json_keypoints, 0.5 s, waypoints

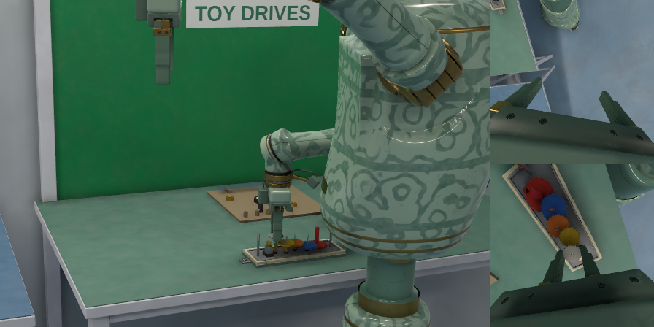R 212 -292 862, -1 1 -100, -6 100 1, 31. L 443 242 1336, 0 0 -100, 0 100 0, 110. Base. Camera 367 1528 1550, -4 -96 -27, -100 3 3
{"right": {"points": [212.3, -292.5, 982.2, 213.1, -317.4, 862.1, 210.2, -266.3, 862.4]}, "left": {"points": [443.7, 241.6, 1456.0, 443.2, 306.5, 1335.9, 443.4, 176.5, 1336.0]}, "base": [0.0, 0.0, 0.000]}

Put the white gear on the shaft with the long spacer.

{"right": {"points": [211.9, -291.6, 971.8, 213.2, -312.3, 851.8, 210.8, -271.0, 851.8]}, "left": {"points": [443.7, 241.3, 1456.0, 443.2, 306.2, 1335.9, 443.5, 176.2, 1336.0]}, "base": [0.0, 0.1, 0.000]}
